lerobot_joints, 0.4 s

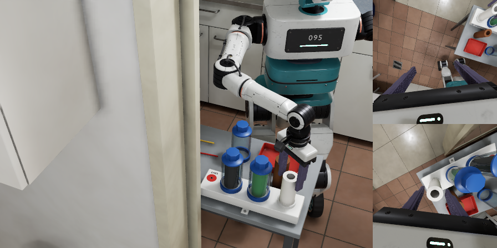R joints 92 21 -91 64 -89 90 -78, 580 -143 153, 0 0 -100, -86 -51 0, 69. L joints 150 45 -119 102 132 -99 50, 374 233 400, 0 0 -100, 0 -100 0, 128. Torso joints 337. Base. Camera 1590 -475 1248, -77 0 -64, 3 100 -3
{"right_j1.pos": 91.6, "right_j2.pos": 20.9, "right_j3.pos": -91.0, "right_j4.pos": 64.0, "right_j5.pos": -88.6, "right_j6.pos": 90.3, "right_j7.pos": -77.6, "right_grip.pos": 54, "left_j1.pos": 150.4, "left_j2.pos": 45.1, "left_j3.pos": -119.0, "left_j4.pos": 102.4, "left_j5.pos": 132.2, "left_j6.pos": -99.2, "left_j7.pos": 50.0, "left_grip.pos": 100, "t1.pos": 337.3, "forward.pos": 0.0, "left.pos": 0.0, "turn_left.pos": 0.0}

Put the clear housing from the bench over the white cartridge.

{"right_j1.pos": 98.3, "right_j2.pos": 25.0, "right_j3.pos": -87.6, "right_j4.pos": 70.9, "right_j5.pos": -84.7, "right_j6.pos": 98.0, "right_j7.pos": -85.2, "right_grip.pos": 60, "left_j1.pos": 150.4, "left_j2.pos": 45.1, "left_j3.pos": -119.0, "left_j4.pos": 102.4, "left_j5.pos": 132.2, "left_j6.pos": -99.1, "left_j7.pos": 50.0, "left_grip.pos": 100, "t1.pos": 337.2, "forward.pos": -0.1, "left.pos": 0.0, "turn_left.pos": 0.0}
